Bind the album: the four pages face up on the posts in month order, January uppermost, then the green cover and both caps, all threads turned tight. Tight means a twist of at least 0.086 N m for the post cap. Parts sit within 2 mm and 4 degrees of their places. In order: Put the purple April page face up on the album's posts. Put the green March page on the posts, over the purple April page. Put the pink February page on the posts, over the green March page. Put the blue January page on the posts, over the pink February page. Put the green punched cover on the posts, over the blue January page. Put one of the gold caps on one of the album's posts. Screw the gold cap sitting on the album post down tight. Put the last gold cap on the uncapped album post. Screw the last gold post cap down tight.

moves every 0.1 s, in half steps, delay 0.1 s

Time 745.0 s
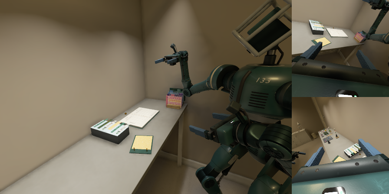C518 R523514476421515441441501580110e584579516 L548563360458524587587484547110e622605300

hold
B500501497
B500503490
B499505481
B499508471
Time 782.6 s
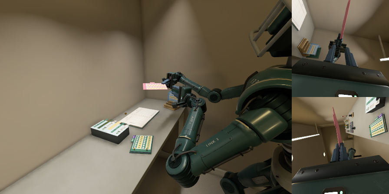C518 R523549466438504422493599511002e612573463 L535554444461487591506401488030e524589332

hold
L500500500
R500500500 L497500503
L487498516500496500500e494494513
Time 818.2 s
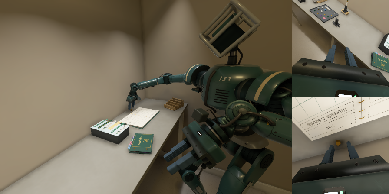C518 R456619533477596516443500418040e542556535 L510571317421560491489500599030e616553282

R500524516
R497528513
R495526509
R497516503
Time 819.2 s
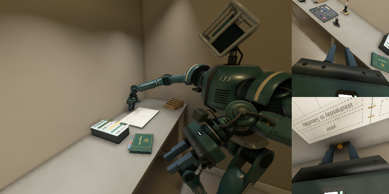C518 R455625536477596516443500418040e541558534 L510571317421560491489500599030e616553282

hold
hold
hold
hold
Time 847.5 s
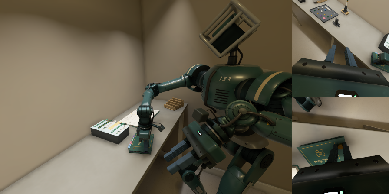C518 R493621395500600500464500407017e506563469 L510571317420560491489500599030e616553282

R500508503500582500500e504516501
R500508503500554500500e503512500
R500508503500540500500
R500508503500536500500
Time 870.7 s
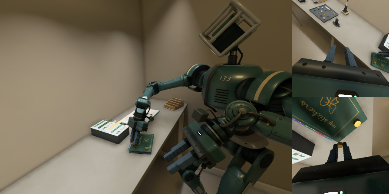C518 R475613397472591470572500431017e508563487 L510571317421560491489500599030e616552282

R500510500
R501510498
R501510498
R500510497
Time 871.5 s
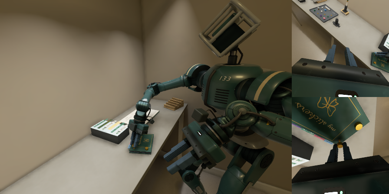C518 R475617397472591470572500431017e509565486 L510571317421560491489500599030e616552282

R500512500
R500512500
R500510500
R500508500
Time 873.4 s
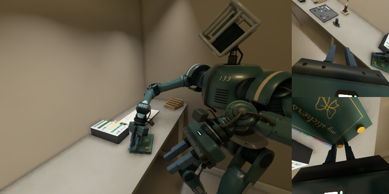C518 R475620397473592471572500431026e508565484 L510571317420560491489500599030e616552282

R500506500539500465500
R500504500543500460500
R502500501532500470500
hold
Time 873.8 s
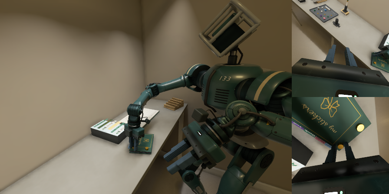C518 R475621397498600497572500431026e506561466 L510571316421560491489500599030e616552282

hold
hold
R502500501
R505500504500504500474
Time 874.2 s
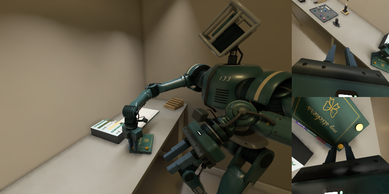C518 R475621397500600500573500431026e506561466 L510571317420560491489500599030e616552282

R505500504500516500500
R502500501500534500500
R500504500502566501500
R500508500502594501500
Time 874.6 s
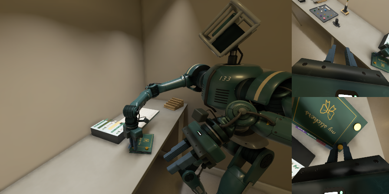C518 R476621398500600500558500419017e506562466 L510571317421560491489500599030e616552282

R500508500499608502500
R500508500499612502500
R500508500500614500500
R501508498500614500500
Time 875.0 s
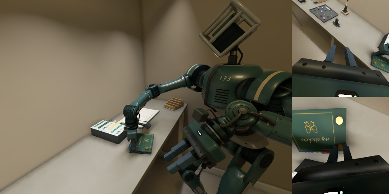C518 R476621398500600500473500404017e506564466 L510571317420560491489500599030e616552282

R501508498500612503500e507520498
R501508498500612503500
R501508498499614502500
R501508498499612502500
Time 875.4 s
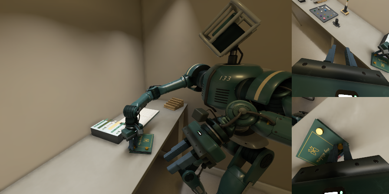C518 R476621398499600501416500446017e507567466 L510571317420560491489500599030e616552282

R500508497499610502500
R500508497499610502500
R500508497499612502500
R500506497499612502500
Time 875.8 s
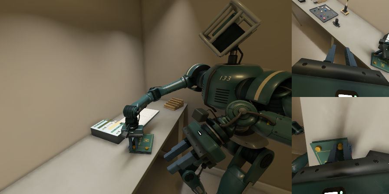C518 R476621398500600501403500525017e508569465 L510571317420560491489500599030e616552282

R500506497499612502500
R500506497499610502500e509524495
R500506497499610502500
R500506497499612502500
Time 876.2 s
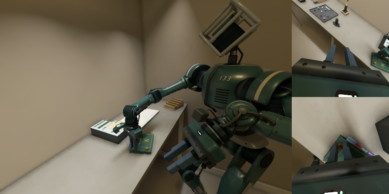C518 R476621398500600500452500588017e510573464 L510571317420560491489500599030e616552282

R500506497500612503500
R500506500500612503500
R500506500499610502500
R500506500500612500500
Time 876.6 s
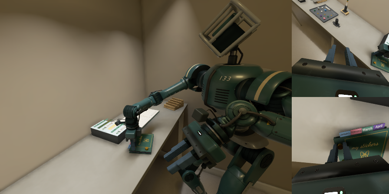C518 R476621398499600500532500595017e511577463 L510571316420560491489500599030e616552282

R501506498500612500500
R501504498499610502500e514526489
R501502498499592502500
R500498500500564500510
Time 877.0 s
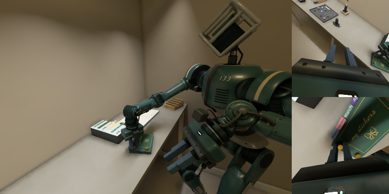C518 R476621398500600500590500543017e514581461 L510571317421560491489500599030e616552282

R500496500500504500508
R500496500500448500500
R500500500500410500500
R500500500500392497500
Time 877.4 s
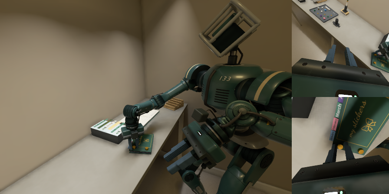C518 R476621398500600500586500551025e513579462 L510571317420560491489500599030e616552282

R500500500500386497500
R500500500500386500500
R500500500500384500500
R500500500501382498500e493486505
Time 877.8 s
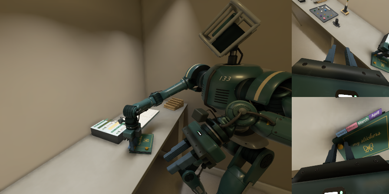C518 R476621398500600500520500598025e510574464 L510571317420560491489500599030e616552282

R500500500501384498500
R500500500500382497500
R500500500500382497500
R499500502501382498500
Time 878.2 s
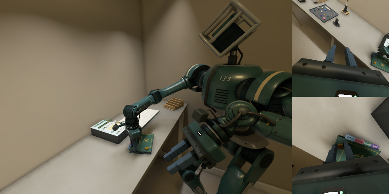C518 R476621398500600501439500579025e509571465 L510571317421560491489500599030e616553282

R499500502500384500500
R500500500498384499500
R500500500500384497500
R500500500501384498500
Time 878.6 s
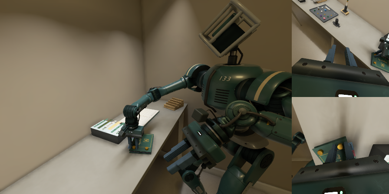C518 R476621398500600500400500505025e507567466 L510571317420560491489500599030e616553282

R500500500501382498500e497490500
R500500500500382497500
R500500500500384497500
R499500502500386500500
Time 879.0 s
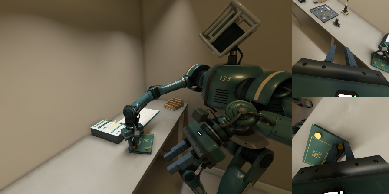C518 R476621398500600500440500420025e507565466 L510571317420560491489500599030e616552282

R500500500500384500500
R500500500500384497500
R500500500500384497500
R500500500501386498500
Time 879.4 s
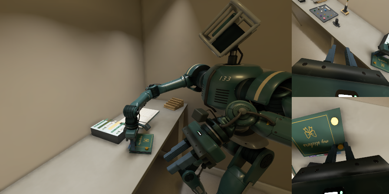C518 R476621398500600500509500400025e506562466 L510571317421560491489500599030e616552282

R500500500500398500500
R501500498500416500500
R500500500500452500500
R500500500
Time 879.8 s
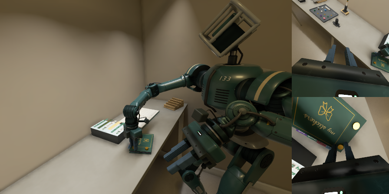C518 R476621398500600500570500429025e505560466 L510571317421560491489500599030e616552282

hold
R500500500501500498500
R500500500
R500500500500500500500
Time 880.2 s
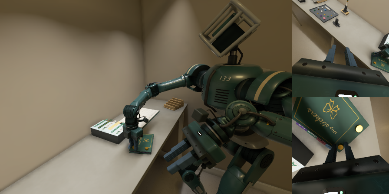C518 R476621398500600500572500431025e505560466 L510571317421560491489500599030e616552282

hold
R500500500500502500475
R500500500500516500500
R500500500500536500500e503510500
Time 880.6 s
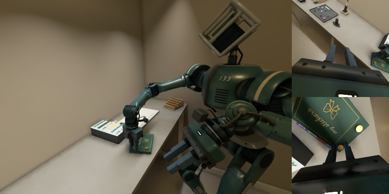C518 R476621398500600500571500430018e505560466 L510571317421560491489500599030e616552282

R500504500499568502500
R500508500500596503500
R500508500500610500500
R500508500500612500500
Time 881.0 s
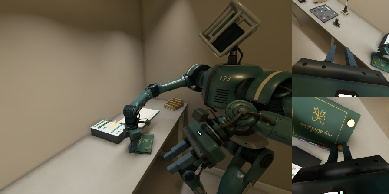C518 R476621398500600500524500403017e506563466 L510571317420560491489500599030e616552282

R500508500500612500500
R500508500500612503500
R500508500500614503500
R500508500499612502500
